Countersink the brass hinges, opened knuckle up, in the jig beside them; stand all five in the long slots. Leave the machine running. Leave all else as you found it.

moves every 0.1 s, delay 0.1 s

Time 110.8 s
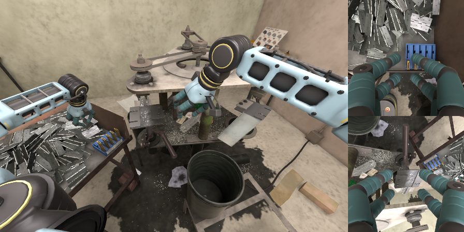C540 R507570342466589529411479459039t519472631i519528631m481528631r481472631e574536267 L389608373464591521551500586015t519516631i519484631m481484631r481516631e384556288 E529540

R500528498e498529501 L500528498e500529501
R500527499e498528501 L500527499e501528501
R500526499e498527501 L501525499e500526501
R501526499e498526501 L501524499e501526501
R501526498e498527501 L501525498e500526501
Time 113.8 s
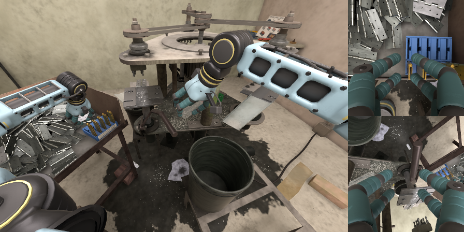C540 R507568342466589529411479459039t519472631i519528631m481528631r481472631e573534267 L389606373464591521551500586015t519516631i519484631m481484631r481516631e384555288 E529540

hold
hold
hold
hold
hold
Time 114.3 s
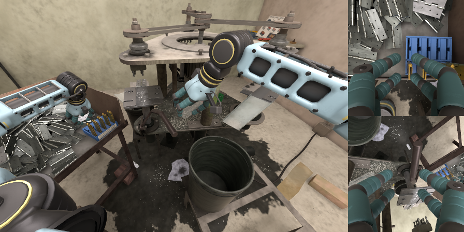C540 R507568342466589529411479459039t519472631i519528631m481528631r481472631e573534267 L389606373464591521551500586015t519516631i519484631m481484631r481516631e384555288 E529540

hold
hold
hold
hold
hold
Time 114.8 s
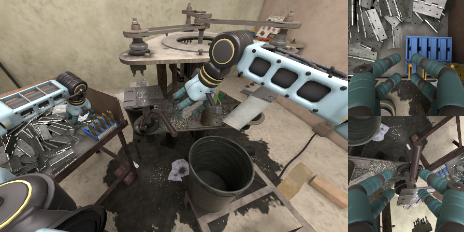C540 R507568342466589529411479459039t519472631i519528631m481528631r481472631e573534267 L389606373464591521551500586015t519516631i519484631m481484631r481516631e384555288 E529540

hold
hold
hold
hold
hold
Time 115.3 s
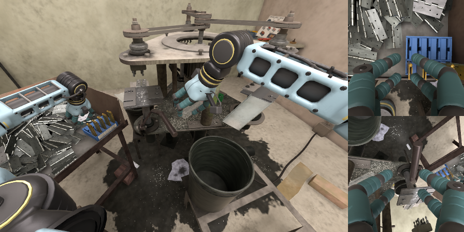C540 R507568342466589529411479459039t519472631i519528631m481528631r481472631e573534267 L389606373464591521551500586015t519516631i519484631m481484631r481516631e384555288 E529540

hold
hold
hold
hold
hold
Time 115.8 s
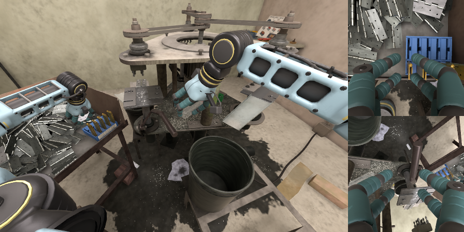C540 R507568342466589529411479459039t519472631i519528631m481528631r481472631e573534267 L389606373464591521551500586015t519516631i519484631m481484631r481516631e384555288 E529540

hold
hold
L501500501
L501502504
L502504506500501500500
